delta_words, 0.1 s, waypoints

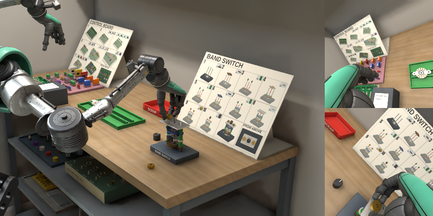R 25 549 1439, 0 100 -1, 65 1 76, 23, tips 16 30 124, 24 66 125, 6 68 124, -10 41 57, -22 40 52. L -422 397 1798, 0 100 0, -39 0 -92, 96, tips 15 12 123, 21 -106 124, 4 -106 125, -13 -107 122, -28 -104 102. Base. Camera 1525, 0 34 94, 100 -1 0

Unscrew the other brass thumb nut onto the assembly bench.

R away 2 cw 30 close 6t499503500i500496500m501497501r500500509l501499507 L right 0 B500501500
